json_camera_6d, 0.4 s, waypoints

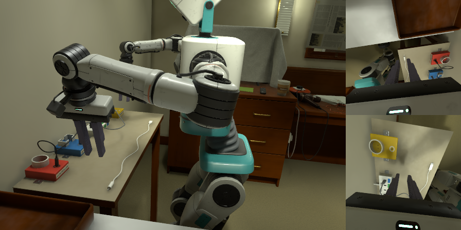R -251 -84 1393, -9 98 18, 99 11 -12, 29. L -208 94 720, 0 80 60, -99 -9 13, 26. Base. Camera 527, 5 -94 -34
{"right": {"position": [-0.251, -0.084, 1.393], "rotation": [0.141, -0.163, 0.977, 0.986, 0.111, -0.124], "gripper": 0.029}, "left": {"position": [-0.208, 0.094, 0.720], "rotation": [-0.157, 0.596, -0.787, -0.988, -0.093, 0.126], "gripper": 0.026}, "base": [0.000, 0.000, 0.000]}

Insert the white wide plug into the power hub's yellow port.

{"right": {"position": [-0.192, -0.068, 1.394], "rotation": [0.158, -0.562, 0.812, 0.987, 0.101, -0.122], "gripper": 0.029}, "left": {"position": [-0.208, 0.094, 0.720], "rotation": [-0.156, 0.596, -0.787, -0.988, -0.093, 0.126], "gripper": 0.026}, "base": [0.000, 0.000, 0.000]}
